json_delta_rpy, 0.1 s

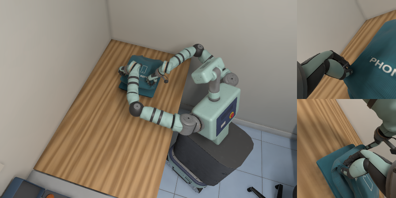R 535 109 899, -2 -9 -100, 75 66 -8, 1, tips 14 36 102, 18 49 105, 4 50 104. L 737 202 901, 9 -3 -100, -97 -21 -8, 0, tips 14 -34 103, 18 -47 105, 4 -46 105. Base. Camera -41 810 2061, 36 -42 -83, -71 -70 5

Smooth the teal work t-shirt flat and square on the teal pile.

{"right": {"position": {"x": -2.0, "y": 3.1, "z": 2.4}, "grip": 0.00}, "left": {"position": {"x": -1.8, "y": 3.7, "z": 2.6}}}
